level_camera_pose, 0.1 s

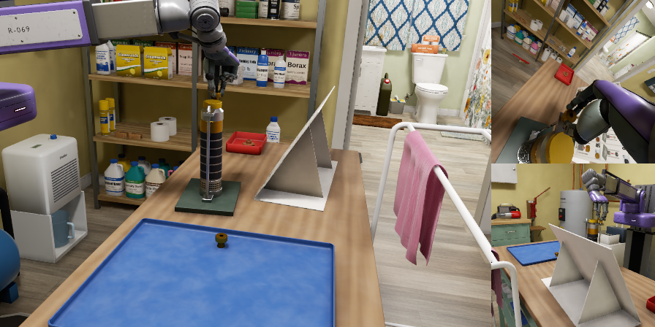R -68 218 1138, 0 100 0, 34 0 94, 20, tips 15 30 121, 24 65 123, 6 65 122, -8 30 74, -17 31 65. Base. Camera 503, 2 34 94, 100 -5 0
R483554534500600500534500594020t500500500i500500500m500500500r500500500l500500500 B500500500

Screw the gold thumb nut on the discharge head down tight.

R483554535500600500563500578005t501514496i499494499m500494498r500499496l501499496
